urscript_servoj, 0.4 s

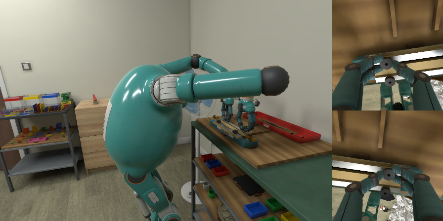R joints 100 64 -79 113 -86 82 -31, 444 -158 918, 0 0 -100, 19 -98 0, 16, tips 0 -16 145, 12 17 146, -12 17 146. L joints 118 38 -95 97 -76 71 -22, 445 -3 918, 0 0 -100, -22 -97 0, 16, tips 0 16 145, 12 -17 146, -12 -16 146. Torso joints 448. Base. Camera -149 -908 1280, 24 93 -28, 96 -26 -4
servoj([1.7380, 1.1126, -1.3815, 1.9685, -1.5051, 1.4241, -0.5336]) # right
rq_move(223) # right
set_thumb([0.000, -0.016, 0.145]) # right
set_index([0.012, 0.017, 0.146]) # right
set_middle([-0.012, 0.017, 0.146]) # right
servoj([2.0588, 0.6580, -1.6629, 1.6988, -1.3294, 1.2432, -0.3925]) # left
rq_move(223) # left
set_thumb([0.000, 0.016, 0.145]) # left
set_index([0.012, -0.017, 0.146]) # left
set_middle([-0.012, -0.016, 0.146]) # left
set_torso([0.448])
set_base([0.000, 0.000, 0.0000])

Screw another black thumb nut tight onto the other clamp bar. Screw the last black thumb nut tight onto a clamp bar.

servoj([1.7341, 1.1015, -1.3780, 1.8816, -1.4961, 1.4330, -0.6136]) # right
rq_move(249) # right
set_thumb([0.000, -0.018, 0.145]) # right
set_index([0.012, 0.018, 0.146]) # right
set_middle([-0.012, 0.018, 0.146]) # right
servoj([2.0599, 0.7176, -1.6679, 1.7947, -1.3456, 1.2310, -0.3562]) # left
rq_move(228) # left
set_thumb([0.000, 0.018, 0.145]) # left
set_index([0.012, -0.018, 0.146]) # left
set_middle([-0.012, -0.017, 0.146]) # left
